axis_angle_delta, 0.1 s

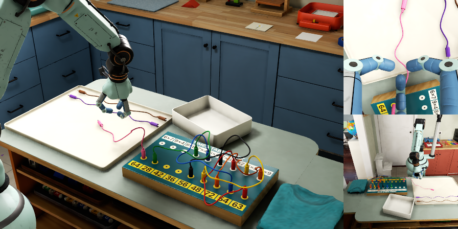R 441 -56 925, 11 24 -96, 71 -70 -9, 22, tips 0 -19 132, 16 9 131, -16 9 131. Base. Camera -552 -984 1669, 71 50 -49, 57 -82 -2

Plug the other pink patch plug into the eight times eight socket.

position: 1.9 4.8 -1.6; rotation: 0.32 0.19 -0.93 24.1; gripper: 2.5; thumb: 0.0 -0.1 0.1; index: 0.2 0.1 0.2; middle: -0.2 0.1 0.2
base: 0.0 0.0 0.0
